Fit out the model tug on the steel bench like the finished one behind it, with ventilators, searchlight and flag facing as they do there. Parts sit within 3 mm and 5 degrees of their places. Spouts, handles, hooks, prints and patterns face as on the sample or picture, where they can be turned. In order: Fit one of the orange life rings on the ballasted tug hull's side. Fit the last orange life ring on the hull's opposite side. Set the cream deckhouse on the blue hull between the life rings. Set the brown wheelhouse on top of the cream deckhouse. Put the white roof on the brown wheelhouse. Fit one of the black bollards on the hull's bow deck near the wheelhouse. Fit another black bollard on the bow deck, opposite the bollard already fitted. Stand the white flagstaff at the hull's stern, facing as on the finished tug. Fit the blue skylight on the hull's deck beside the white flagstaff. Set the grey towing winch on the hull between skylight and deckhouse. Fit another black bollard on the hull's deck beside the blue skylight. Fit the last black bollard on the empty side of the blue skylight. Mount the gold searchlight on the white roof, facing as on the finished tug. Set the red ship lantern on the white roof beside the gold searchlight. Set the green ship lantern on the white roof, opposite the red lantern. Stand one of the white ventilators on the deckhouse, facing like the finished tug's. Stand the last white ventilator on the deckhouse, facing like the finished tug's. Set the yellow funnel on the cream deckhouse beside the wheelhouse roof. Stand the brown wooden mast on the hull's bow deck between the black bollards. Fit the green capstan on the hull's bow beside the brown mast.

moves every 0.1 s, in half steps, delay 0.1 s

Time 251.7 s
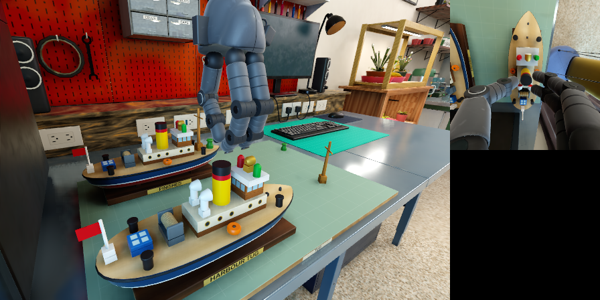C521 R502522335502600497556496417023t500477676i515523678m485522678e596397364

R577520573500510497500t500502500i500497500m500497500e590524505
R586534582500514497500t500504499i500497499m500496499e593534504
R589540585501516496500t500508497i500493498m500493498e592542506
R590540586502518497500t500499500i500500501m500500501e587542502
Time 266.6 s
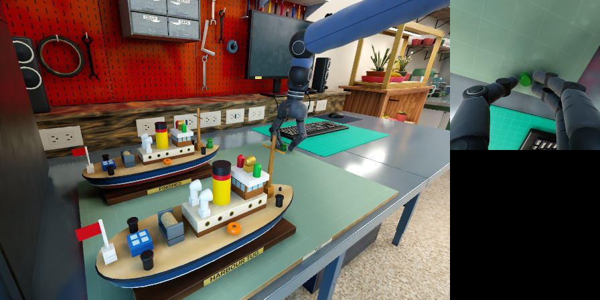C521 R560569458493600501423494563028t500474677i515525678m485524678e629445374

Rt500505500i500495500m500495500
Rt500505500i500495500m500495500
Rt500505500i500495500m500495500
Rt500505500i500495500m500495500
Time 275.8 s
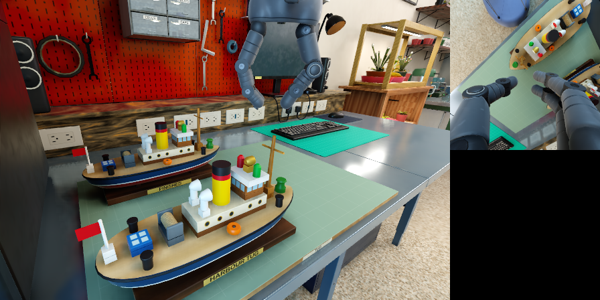C521 R519510352498600499401498512028t500474676i515525678m485524678e627397359

R440504440502458497500
R461504429501470498500
R478506434501482498500
R489510453500492500500e476500501
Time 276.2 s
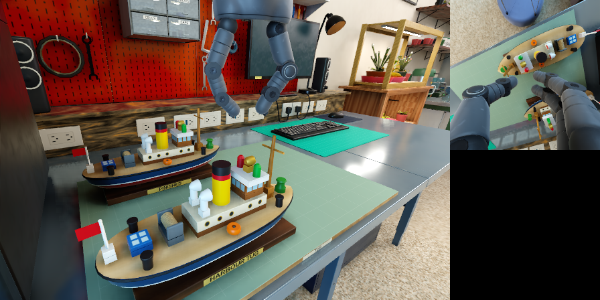C521 R508512340500600500401500486028t500474676i515525678m485524678e610392360

R492512471
R495512483499498502500
R496508492
hold
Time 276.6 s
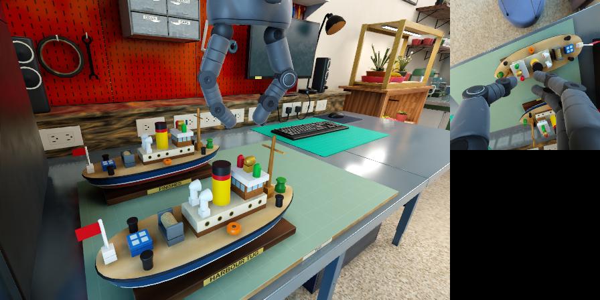C521 R506515335500600500401500483028t500474676i515525678m485524678e605392361

hold
hold
hold
R500498497
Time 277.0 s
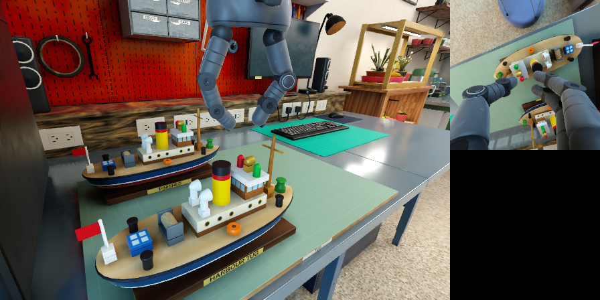C521 R506515335500600500401500483028t500474676i515525678m485524678e605393361

hold
hold
hold
hold
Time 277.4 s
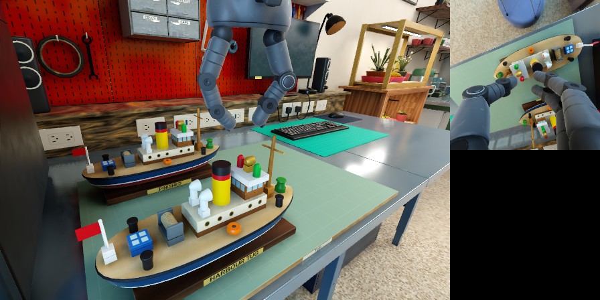C521 R506515335500600500401500483028t500474676i515525678m485524678e605393361

done
